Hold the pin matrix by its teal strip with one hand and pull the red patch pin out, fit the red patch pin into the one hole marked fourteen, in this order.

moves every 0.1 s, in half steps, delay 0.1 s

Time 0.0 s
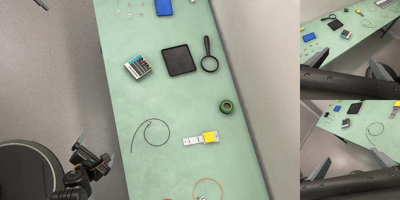C568 R489826335521565573579532448110e476798226 L445813473568565465445513418110e338788491

hold
L507504496
L519514494501502501500
L533524489501504504500
L547532487500504506500
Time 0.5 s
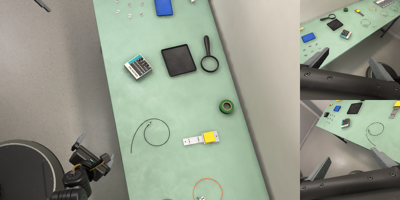C568 R489826335521565573579532448110e476798226 L447815472567566465444513418110e340789492

L562544482501506507500
L573554477502508509500
L581558473502508509500e627570512
L583560473502508509500e615544501
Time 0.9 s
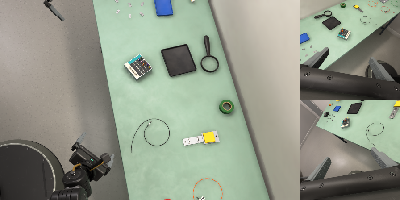C568 R489826335521565573579532448110e476798226 L461825468561569462439511422110e360802497

L583558473504508507500e601522495
L581556473504508507500e591510490
L582556471502508509500e587498486
L582560474502508509500e589490484
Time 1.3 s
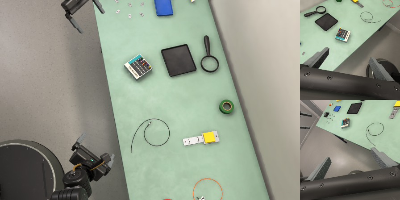C568 R489826335521565573579532448110e476798226 L479838462554574459433508426110e383808496

L583558476504508507500e590494477
L583558476504508507500
R499500499 L580560476502508509500
L579562477502506509500
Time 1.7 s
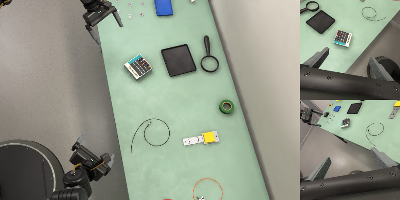C568 R489826335521565573579532448110e476798226 L497850456546578457428504431110e403808491

L576566477503506506500
L570574479503506506500
L560578483503504506500
L549574488501502504500
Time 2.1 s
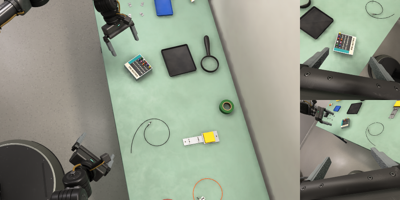C568 R489826335521565573579532448110e476798226 L513865451539581456424501435110e423811480

L536564492501502501500
L524554494501502501500
L514538498
L508524500
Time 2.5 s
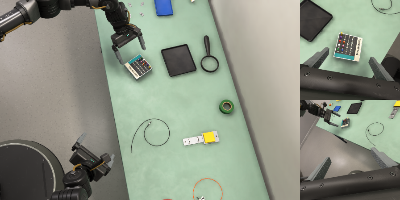C568 R489826335521565573579532448110e476798226 L520878449536582455423500437110e434814470

L503512500
hold
hold
L501500501
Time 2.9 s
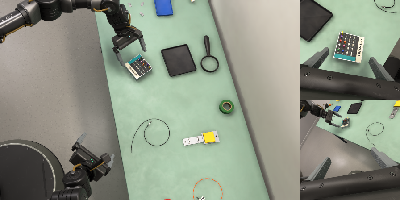C568 R489826335521565573579532448110e476798226 L520881449536582456423500437110e435816468

L503508500
L503516497
L504528496
L506536495
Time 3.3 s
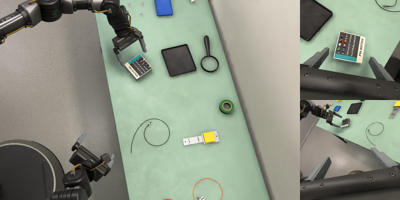C568 R489826335521565573579532448110e476798226 L521883449536582456423500436110e436816467

L504536496
L503530497
L501518499
L501510499
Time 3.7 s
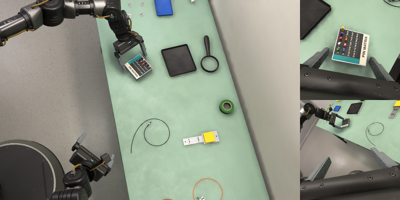C568 R489826335521565573579532448110e476798226 L522890448536582455423500437110e438820465

L500504500
hold
L499500501501500499460
L499500501500500500460
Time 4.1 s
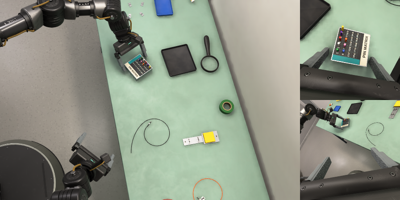C568 R489826335521565573579532448110e476798226 L522891448536582456423500437110e438820464

L500500500500500500460
L501498499500500500460
L500500500500500500460
L500500500500500500490
L500500500500500500490
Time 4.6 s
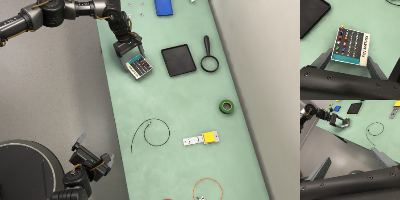C568 R489826335521565573579532448110e476798226 L522891448537582456423500437089e438820464

L500500500500500500490
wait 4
L499490499
L498480491
L497478476
L494484457
